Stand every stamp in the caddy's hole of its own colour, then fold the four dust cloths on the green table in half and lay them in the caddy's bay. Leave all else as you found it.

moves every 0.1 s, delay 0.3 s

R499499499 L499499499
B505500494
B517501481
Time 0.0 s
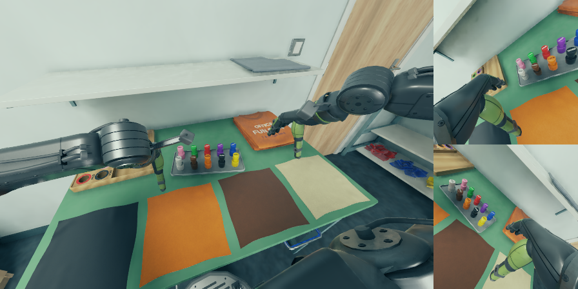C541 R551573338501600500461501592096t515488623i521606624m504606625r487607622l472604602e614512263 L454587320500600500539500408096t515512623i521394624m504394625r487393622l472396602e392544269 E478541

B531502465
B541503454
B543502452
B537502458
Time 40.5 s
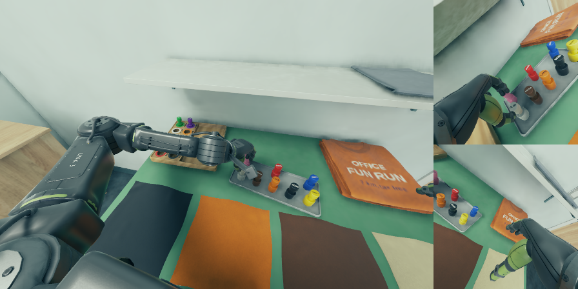C542 R609571279500600499530501595096t515488623i521606624m504606625r487607622l472604602e609512180 L523604338516597518435524428045t515483624i523423625m507423626r490460566l479461560e422562325 E518542

L499507500
L499503500
hold
hold
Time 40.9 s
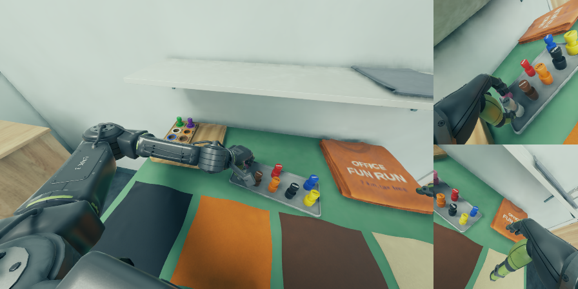C542 R609571279500600499530501595096t515488623i521606624m504606625r487607622l472604602e609512180 L523610338516597518435524428045t515483624i523423625m507423626r490460566l479461560e422566325 E518542

Lt500495500i500505500m500506500
hold
Lt500495500i500505500m500506500
Lt500496500i500505500m500506500
Lt500496500i500505500m500506500
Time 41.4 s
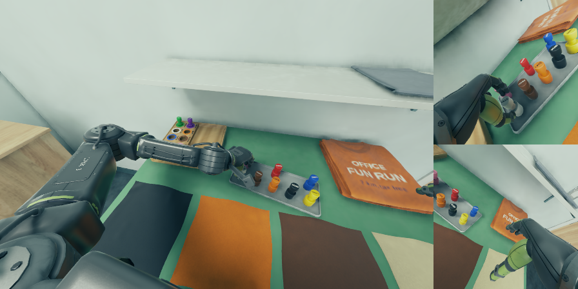C542 R609571279500600499530501595096t515488623i521606624m504606625r487607622l472604602e609512180 L523610338516597518435524428040t515481624i523426625m507426626r490460566l479461560e422566325 E518542

Lt500496500i500505500m500506500
Lt500495500i500505500m500506500
Lt500495500i500505500m500506500
L499500500t500500499i500505500m500501499
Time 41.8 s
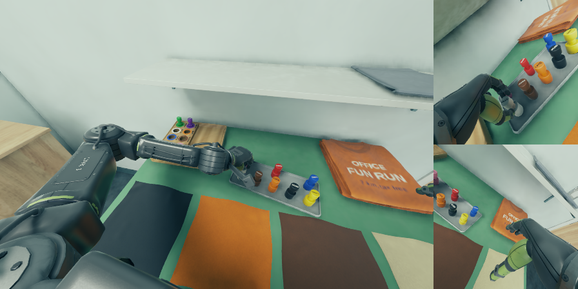C542 R609571279500600499530501595096t515488623i521606624m504606625r487607622l472604602e609512180 L523610338516597518435524428028t515476625i523432625m507434626r490460566l479461560e422566325 E518542

Lt500501500i500505500
Li500506500
Lt500492499i500501499m499505499
Lt501486497i499502498m499507498r500500497l500500498
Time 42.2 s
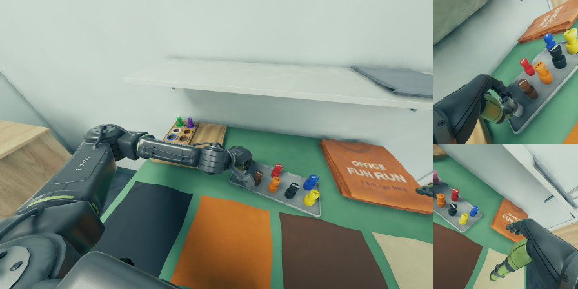C542 R609571279500600499530501595096t515488623i521606624m504606625r487607622l472604602e609512180 L523610338516597518435525428023t515474625i523437626m507436626r490460566l479461560e422566325 E518542

Lt501486497i499502498l501500497
Li499505499m500507498r500500497
Lr500500497l501499498
Lr500500497l500500498
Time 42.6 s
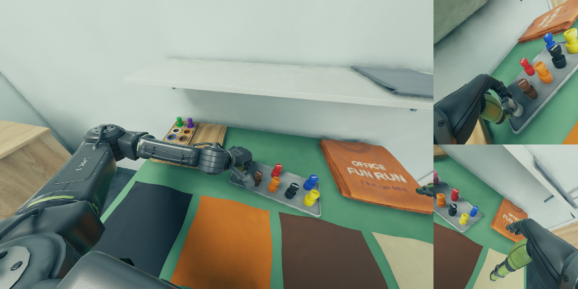C542 R609571279500600499530501595096t515488623i521606624m504606625r487607622l472604602e609512180 L522611338516597518435524428021t515474625i524439625m506437626r490460565l479461559e422566325 E518542

Lr500500497l500500498
Lt501487497m500508497r500500497l500500498
Ll500499498
Lr500499498l500499498
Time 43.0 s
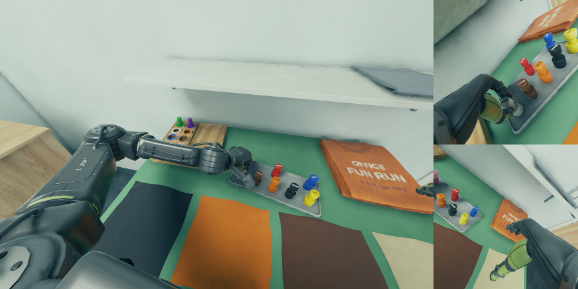C542 R609571279500600499530501595096t515488623i521606624m504606625r487607622l472604602e609512180 L522610338516597518435524428020t515473625i523439626m506437626r490460560l479460555e422566325 E518542

L499500500i499505498r500499498l500499498
Lt501486496l500499498
Lr499499499
hold
Lt501486496i499506498m499509496r500498499
L499499500t501485496
L499495500
L498490500
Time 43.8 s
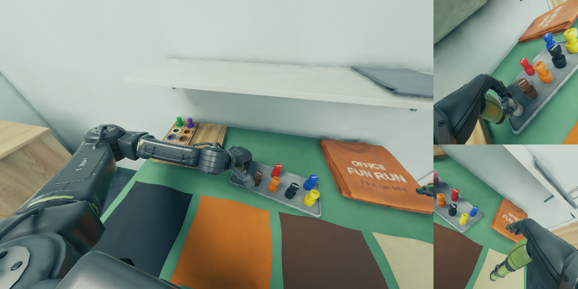C542 R609571279500600499530501595096t515488623i521606624m504606625r487607622l472604602e609512180 L522611338516597518435524428020t515473624i523439625m507437626r490459557l478458551e422566325 E518542

L496486501e497490500
L493485503500499500500e494487500
L486487507500497500500
L478490511500495499500
